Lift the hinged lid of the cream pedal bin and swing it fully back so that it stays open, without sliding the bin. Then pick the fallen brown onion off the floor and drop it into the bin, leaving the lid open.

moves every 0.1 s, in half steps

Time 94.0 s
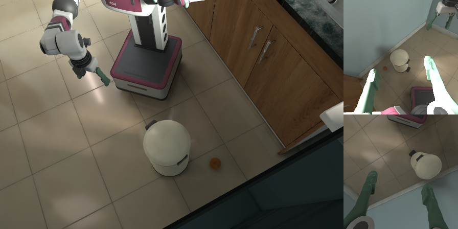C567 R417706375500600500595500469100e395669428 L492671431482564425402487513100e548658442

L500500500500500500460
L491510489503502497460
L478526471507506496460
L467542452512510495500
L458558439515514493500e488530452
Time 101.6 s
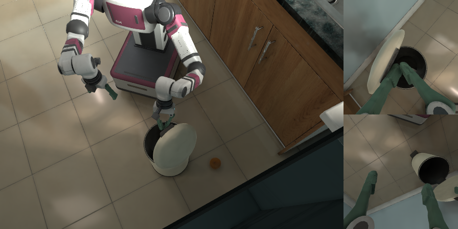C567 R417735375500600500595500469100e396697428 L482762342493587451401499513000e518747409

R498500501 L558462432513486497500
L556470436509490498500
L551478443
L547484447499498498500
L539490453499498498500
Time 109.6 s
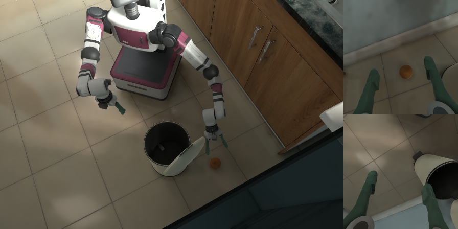C567 R417776375500600500595500469100e395739428 L550849341523567430406498466100e542795438

R500538500e500538500 L500538500e500538500
R500538500e500538500 L500538500e500538500
R500534500e500536500 L500534500e502536499
R500534500e500534500 L500534500e502536499
R500536500e500538500 L500538500e500538500
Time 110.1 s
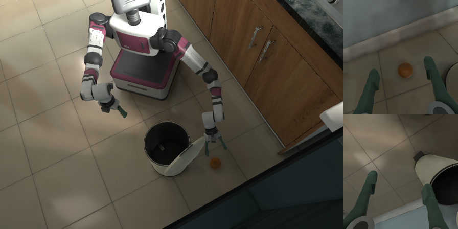C567 R417785375500600500595500469100e395749428 L550858341523567430406498466100e542806438

R498536501e500536500 L500536500e502538499
R498538501e500538500 L500538500e502540499
R500540500e500540500 L500540500e500540500
R500540500e500540500 L498540501e500540500
R500540500e500540500 L500538500e500538500
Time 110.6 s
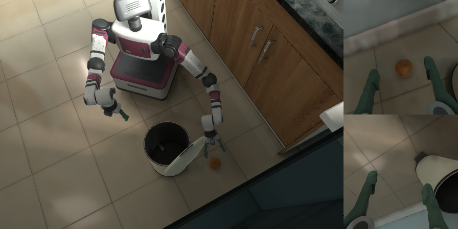C567 R417797375500600500595500469100e395760428 L550870341523567430406497466100e542817438

R500538500e500538500 L500536500e500538500
R500536500e500536500 L500536500e500538500
R501532502e501532502 L500534500e502536499
R500526500e504520505 L500528500e504532499
R500518500e504510505 L500518500e506524500
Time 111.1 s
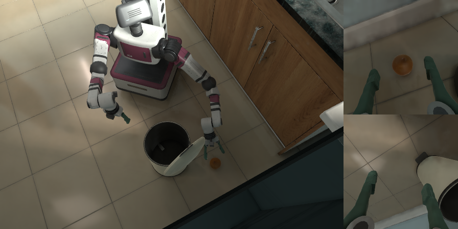C567 R417806375500600500595500469100e395769428 L550879341523567430406498466100e542827438

R500508500e503506503 L500508500
hold
hold
R500502500 L500520494502494499500
L502542487500488497500
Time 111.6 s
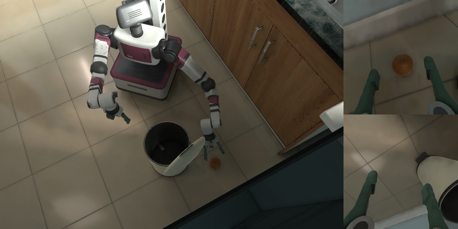C567 R417807375500600500595500469100e395769428 L551881340525567430406498465100e541829437

L504550483497484497500
L507548481497482497500
L510546475500486497500
L511544472500492497500
L509534477
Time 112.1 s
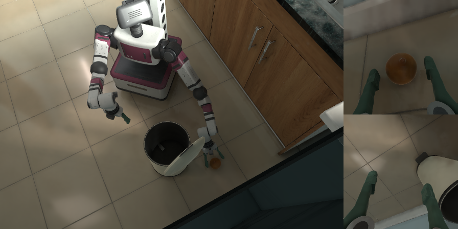C567 R417807375500600500595500469100e395770428 L553895334535566434412500453100e529833426

L508522482
L506510492
hold
L502500499
hold
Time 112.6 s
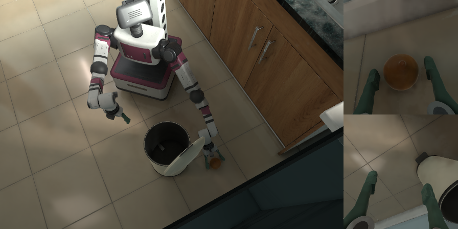C567 R417807375500600500595500469100e395769428 L554897332536566434412500453100e524831420

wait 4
L500502500
hold
hold
hold
L500500500500500500466
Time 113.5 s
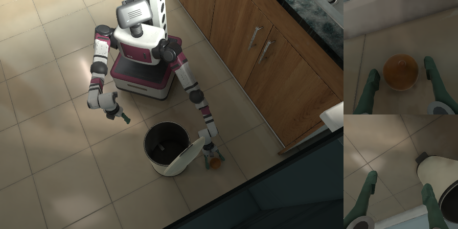C567 R417807375500600500595500469100e395770428 L554897332536566434412500453100e523831419

hold
hold
hold
hold
hold
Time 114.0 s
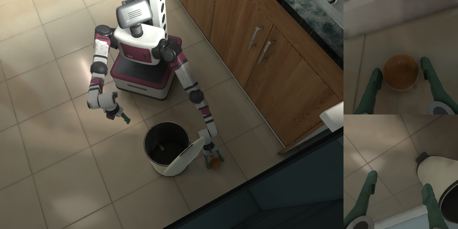C567 R417807375500600500595500469100e395770428 L554898332536566434412500453083e523831419

hold
hold
hold
hold
L500492500
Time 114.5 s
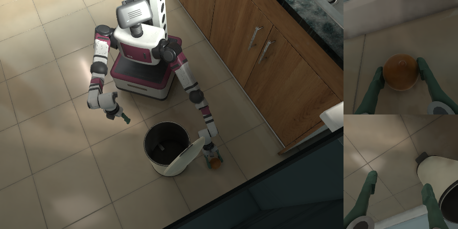C567 R417807375500600500595500469100e395770428 L554898332535566434412500453071e523831419

L500478500
L498460501
L497446505
L496432514501500502500
L491416521504498502500
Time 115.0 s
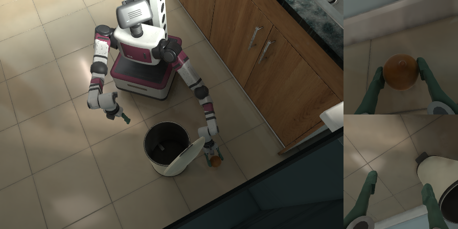C567 R417807375500600500595500469100e395769428 L553886333536566434412500453071e532831427

L485406526508498503500
L484402530512500505500
L480400533515500508500
L479400534516502510500
L479400534516504510500
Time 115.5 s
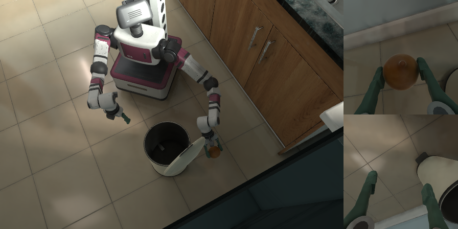C567 R417807375500600500595500469100e395770428 L548860342532575442412501452071e545817432

L477400535518506511500
L477398535518506511500
L475398535515508511500
L472398532513510512500
L469400532512512511500
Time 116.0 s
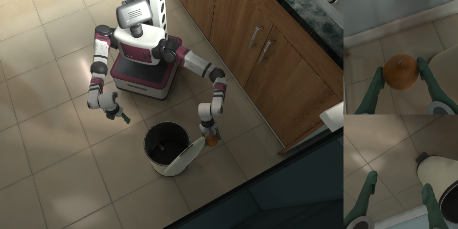C567 R417807375500600500595500469100e395770428 L542833352521585452409498458071e551797433

L462400527509514511500
L454402523506516510500
L445408518503518510500
L431416512501522510500
L416428501499526508500
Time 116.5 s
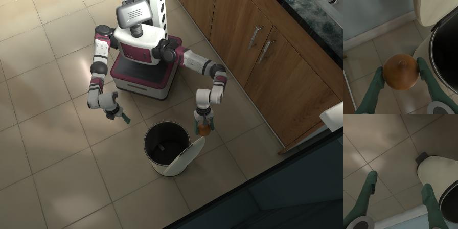C567 R417807375500600500595500469100e395770428 L528808358506589454404492473071e549786430

L406444489497530508500
L400462478497530508500
L399478471497528505500
L398494467495526504500
L399508465494524502500
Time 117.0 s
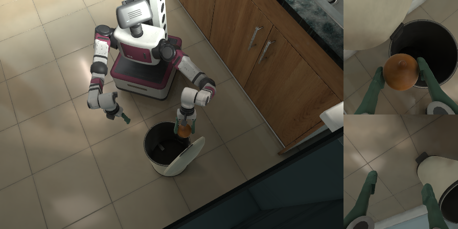C567 R417807375500600500595500469100e395770428 L504799353490588453401487497071e533792412

L403526467496520501500
L411546471497516500500
L429566479499514498500
L453584488499508498500
L474584494499504498500
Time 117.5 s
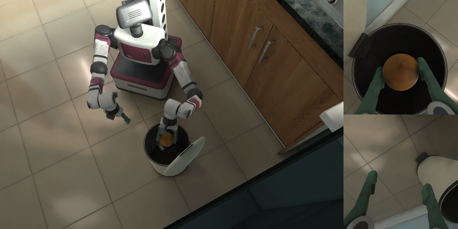C567 R417807375500600500595500469100e395769428 L480812345483587453402488514071e519806404

L490570501
L498544504
L501518502
hold
hold
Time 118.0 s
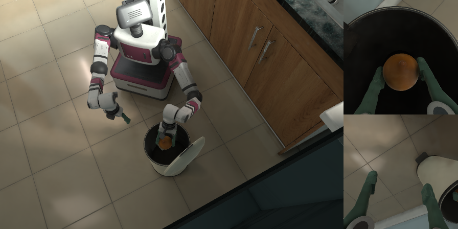C567 R417807375500600500595500469100e395769428 L478825345483587453402489515071e519813407

L501500502500498500529
hold
hold
hold
hold
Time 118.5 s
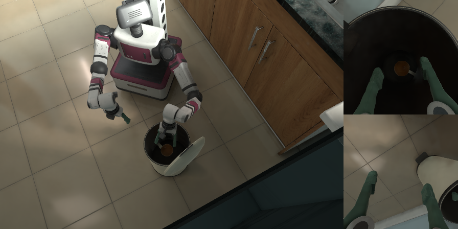C567 R417807375500600500595500469100e395770428 L478825345483587453402488514088e519813407

hold
hold
hold
L500496500
L500478500498500501500
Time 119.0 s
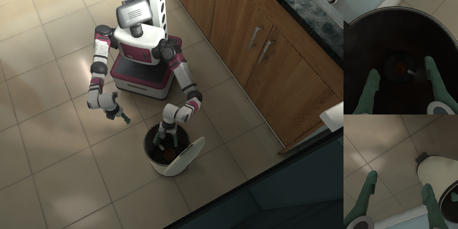C567 R417807375500600500595500469100e395770428 L478824345483587453402488514100e519813407

L503456503497500503500
L507436508494500502500
L510422512494500502500
L518416518494500502500
L525420523491500502500
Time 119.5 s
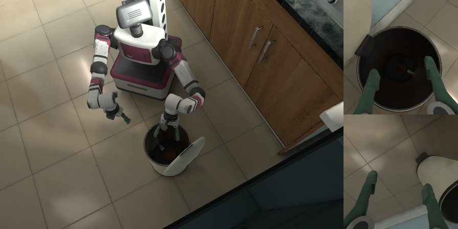C567 R417807375500600500595500469100e395770428 L482805348481583448402487515100e522802405

L531428526491500502500
L533440527494500502500
L528456523494502502500
L521474519
L512488511
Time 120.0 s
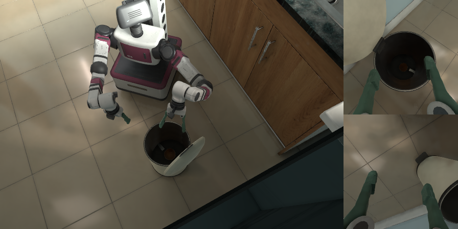C567 R417807375500600500595500469100e395769428 L489792355479580444402486516100e532792410

hold
hold
hold
hold
hold
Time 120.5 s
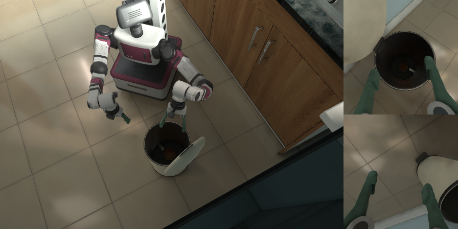C567 R417807375500600500595500469100e395770428 L489792355479580444402486516100e532792411

hold
hold
hold
hold
hold
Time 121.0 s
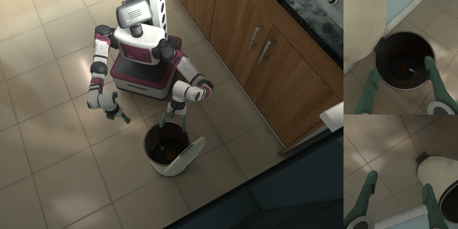C567 R417807375500600500595500469100e395770428 L489792355479580444402486516100e532792411

done
